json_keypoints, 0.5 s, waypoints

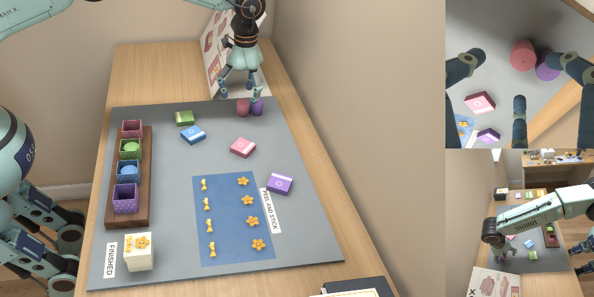R 666 17 88, 1 0 -100, 99 -12 1, 73, tips 0 -51 147, 36 20 147, -36 21 147. Base. Camera 429 -859 673, 15 74 -66, 98 -19 1
{"arm": {"points": [665.2, 17.1, 207.7, 620.2, 21.9, 87.3, 712.3, 11.1, 88.1], "thumb": [0.0, -51.0, 146.8], "index": [35.5, 20.4, 146.7], "middle": [-35.6, 20.7, 146.7]}, "base": [0.0, 0.0, 0.000]}

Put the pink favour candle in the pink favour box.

{"arm": {"points": [666.5, 24.7, 197.7, 638.8, 27.5, 77.4, 696.8, 21.2, 78.0], "thumb": [0.0, -29.4, 143.9], "index": [13.5, 7.8, 140.7], "middle": [-13.6, 8.4, 140.7]}, "base": [0.0, -0.3, 0.000]}
